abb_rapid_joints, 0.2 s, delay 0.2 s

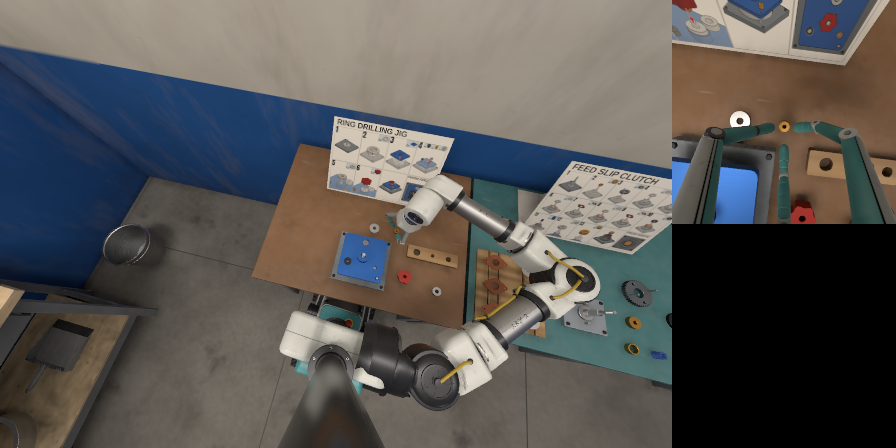R joints 98 47 -92 116 -95 85 -2, 465 -116 59, 15 3 -99, -32 -94 -7, 32, tips 0 -22 199, 20 11 199, -19 11 199. Torso joints 314. Base. Camera 86 9 953, 34 11 -93, 30 -95 -1
MoveAbsJ [97.6,47.5,-92.3,116.5,-95.0,84.9,-1.6], vmax, fine, tool0;
g_MoveTo 32.2;
Set_thumb [0.0,-22.5,199.1];
Set_index [19.7,11.3,199.1];
Set_middle [-19.4,11.2,199.1];
Set_torso [314.1];
Set_base [0.0,0.0,0.0];

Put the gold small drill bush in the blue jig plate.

MoveAbsJ [94.0,43.7,-94.2,107.2,-91.2,86.0,-7.4], vmax, fine, tool0;
g_MoveTo 32.7;
Set_thumb [0.0,-22.7,199.2];
Set_index [19.7,11.6,199.0];
Set_middle [-19.6,11.4,199.2];
Set_base [-0.1,0.0,0.0];
